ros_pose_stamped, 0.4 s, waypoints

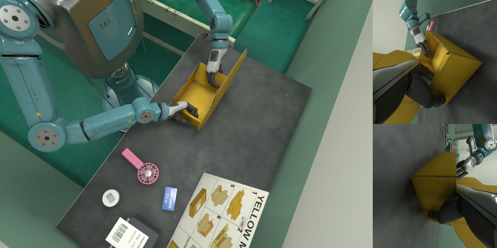R 534 -113 831, 70 -4 -71, 12 99 6, 6, tips 17 42 124, 21 62 124, 4 64 125. L 542 109 851, 48 -4 -88, -5 100 -7, 37, tips 15 -21 124, 21 -73 126, 4 -73 125. Base. Camera 635 -367 1581, -14 30 -94, 86 51 4
right_pose: {position: {x: 0.5343, y: -0.1129, z: 0.8309}, orientation: {x: 0.069, y: 0.922, z: 0.006, w: 0.381}}
right_gripper: {position: 0.0055}
right_thumb: {thumb_x: 0.0166, thumb_y: 0.0421, thumb_z: 0.1236}
right_index: {index_x: 0.0209, index_y: 0.0616, index_z: 0.1242}
right_middle: {middle_x: 0.0038, middle_y: 0.0636, middle_z: 0.1246}
left_pose: {position: {x: 0.5420, y: 0.1088, z: 0.8511}, orientation: {x: -0.033, y: 0.969, z: -0.027, w: 0.244}}
left_gripper: {position: 0.0374}
left_thumb: {thumb_x: 0.0150, thumb_y: -0.0206, thumb_z: 0.1242}
left_index: {index_x: 0.0213, index_y: -0.0734, index_z: 0.1256}
left_middle: {middle_x: 0.0045, middle_y: -0.0727, middle_z: 0.1253}
base: {forward: 0.0000, left: 0.0000, turn_left: 0.000}

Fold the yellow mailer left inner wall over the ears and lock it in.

right_pose: {position: {x: 0.5334, y: -0.1132, z: 0.8225}, orientation: {x: 0.066, y: 0.917, z: 0.001, w: 0.394}}
right_gripper: {position: 0.0000}
right_thumb: {thumb_x: 0.0166, thumb_y: 0.0549, thumb_z: 0.1184}
right_index: {index_x: 0.0204, index_y: 0.0575, index_z: 0.1229}
right_middle: {middle_x: 0.0039, middle_y: 0.0588, middle_z: 0.1228}
left_pose: {position: {x: 0.5410, y: 0.1106, z: 0.8411}, orientation: {x: -0.032, y: 0.969, z: -0.027, w: 0.244}}
left_gripper: {position: 0.0345}
left_thumb: {thumb_x: 0.0150, thumb_y: -0.0206, thumb_z: 0.1252}
left_index: {index_x: 0.0210, index_y: -0.0726, index_z: 0.1253}
left_middle: {middle_x: 0.0045, middle_y: -0.0677, middle_z: 0.1253}
base: {forward: 0.0002, left: -0.0003, turn_left: 0.000}
